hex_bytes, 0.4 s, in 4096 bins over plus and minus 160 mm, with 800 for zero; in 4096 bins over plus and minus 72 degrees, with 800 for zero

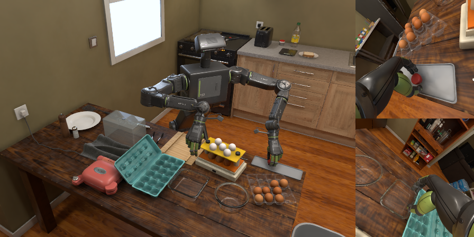R 103 896 1163, 0 100 0, -42 0 -91, 42, tips 15 18 125, 24 75 126, 7 75 126, -10 41 66, -22 40 59. L 570 1110 1333, 0 100 0, -9 0 100, 41, tips 15 -19 124, 24 -75 125, 6 -75 125, -10 -40 66, -21 -39 60. Base. Camera 1910, 0 52 86, 100 -1 0

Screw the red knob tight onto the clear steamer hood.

8008008008008008008FA800800800800800800800800800800800800800800800800800800800800800AEF7FE7AA800800841800800841801800800800800800800800800800
